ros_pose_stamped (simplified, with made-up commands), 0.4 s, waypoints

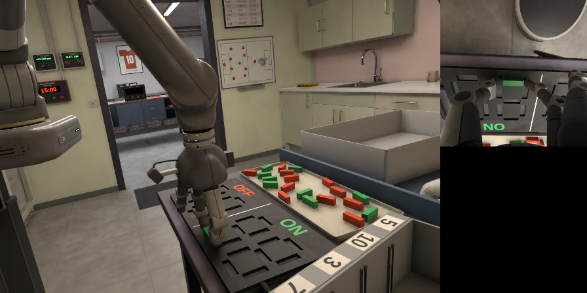R 458 -245 39, -2 3 -100, -16 99 3, 45, tips 0 -36 176, 30 112 167, 0 33 178, -30 112 167. Camera 398 -765 337, 19 95 -24, 97 -22 -11
pose: {position: {x: 0.4583, y: -0.2447, z: 0.0394}, orientation: {x: 0.080, y: -0.997, z: -0.015, w: 0.006}}
gripper: {position: 0.0452}
thumb: {thumb_x: 0.0000, thumb_y: -0.0357, thumb_z: 0.1757}
index: {index_x: 0.0303, index_y: 0.1120, index_z: 0.1672}
middle: {middle_x: 0.0000, middle_y: 0.0328, middle_z: 0.1783}
ring: {ring_x: -0.0303, ring_y: 0.1120, ring_z: 0.1672}

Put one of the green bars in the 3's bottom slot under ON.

pose: {position: {x: 0.4568, y: -0.2453, z: 0.0579}, orientation: {x: 0.080, y: -0.997, z: -0.017, w: 0.000}}
gripper: {position: 0.0366}
thumb: {thumb_x: 0.0000, thumb_y: -0.0326, thumb_z: 0.1759}
index: {index_x: 0.0303, index_y: 0.1238, index_z: 0.1579}
middle: {middle_x: 0.0000, middle_y: 0.0268, middle_z: 0.1778}
ring: {ring_x: -0.0303, ring_y: 0.1238, ring_z: 0.1579}
